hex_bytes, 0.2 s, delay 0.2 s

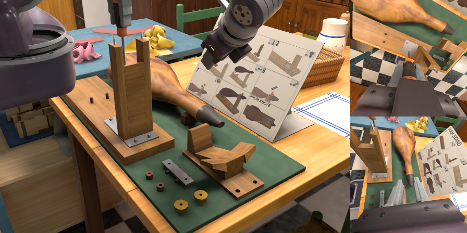R 85 264 725, -20 67 71, 78 -33 53, 30. L -138 219 877, 0 100 0, 72 0 -70, 30. Base. Camera 1310, 0 50 87, 100 1 0

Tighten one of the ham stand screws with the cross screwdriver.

74A7A88BA800800800AE37F8807915800800800FFF800800800
